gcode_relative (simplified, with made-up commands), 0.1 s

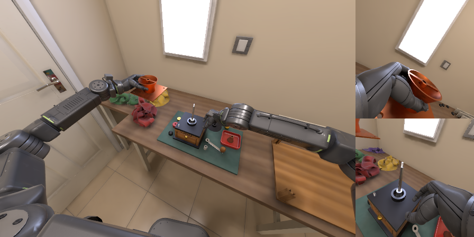R 534 -42 159, 1 44 -90, 100 0 1, 17, tips 13 18 104, 13 60 105, 5 36 61, -9 34 55, -18 33 49. L 626 250 291, 15 -96 -23, -98 -12 -15, 61, tips 12 -1 105, 17 -81 107, 3 -68 107, -10 -70 102, -24 -82 89. Base. Camera 135 16 573, 70 12 -70, 18 -98 0

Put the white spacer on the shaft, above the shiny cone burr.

T1 G91 G1 X-7.7 Y-9.4 Z-10.2 A0.0 B0.0 C0.0 S14.4
T1 M100 (thumb) -0.6 -3.5 0.7
T1 M100 (index) -1.6 5.6 0.8
T1 M100 (ring) 0.1 -0.5 1.1
T2 G91 G1 X-0.4 Y-0.5 Z0.3 A0.0 B0.0 C0.0 S46.0
